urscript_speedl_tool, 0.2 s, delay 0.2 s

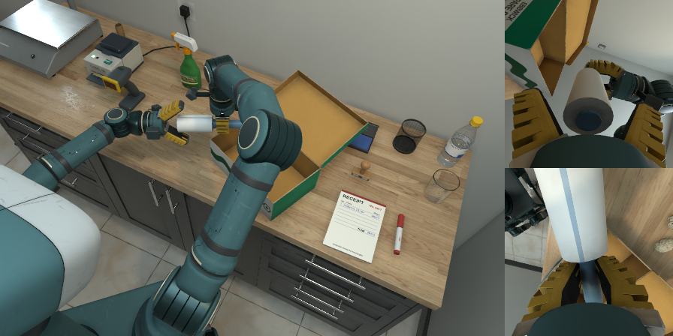R -56 826 732, 0 100 0, 0 0 100, 18. L -165 828 731, 100 -2 0, -2 -99 15, 87. Camera 1045, 3 82 57, 100 -3 0

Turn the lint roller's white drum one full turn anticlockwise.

speedl(in_tool([0.000, 0.000, 0.000, 0.00, 0.00, 0.00]), a=5) # right
rq_move(222) # right
speedl(in_tool([0.000, 0.000, 0.000, 0.00, 0.00, 0.00]), a=5) # left
rq_move(1) # left
